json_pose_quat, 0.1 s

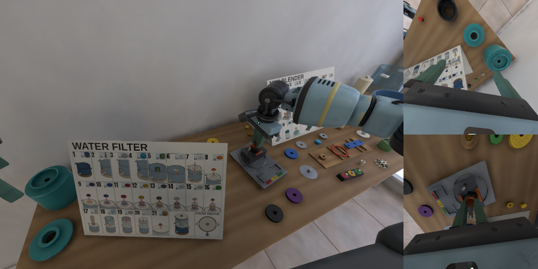R 575 -322 110, 0 0 -100, 98 18 0, 17. L 460 342 269, 0 0 -100, 77 64 0, 110. Base. Head -12 43. Camera 201 -18 558, 71 -16 -69, -21 -98 0
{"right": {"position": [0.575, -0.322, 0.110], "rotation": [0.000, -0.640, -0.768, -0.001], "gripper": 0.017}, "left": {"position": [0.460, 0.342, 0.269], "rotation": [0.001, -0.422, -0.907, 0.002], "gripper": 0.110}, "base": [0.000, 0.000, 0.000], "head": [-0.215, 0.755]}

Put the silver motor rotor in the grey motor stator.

{"right": {"position": [0.575, -0.322, 0.094], "rotation": [0.000, -0.640, -0.768, -0.002], "gripper": 0.012}}
